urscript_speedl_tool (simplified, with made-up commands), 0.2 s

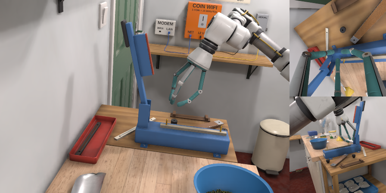R 139 421 984, -42 90 -10, 49 13 -86, 25, tips 0 -19 199, 17 9 199, -17 10 200. Camera 545, 3 39 92, 100 -8 0

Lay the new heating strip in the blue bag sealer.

speedl(in_tool([0.012, -0.021, 0.002, -0.03, 0.01, -0.07]), a=5)
rq_move(218)
set_thumb([0.000, 0.000, 0.000])
set_index([0.000, 0.000, 0.000])
set_middle([0.000, 0.000, 0.000])
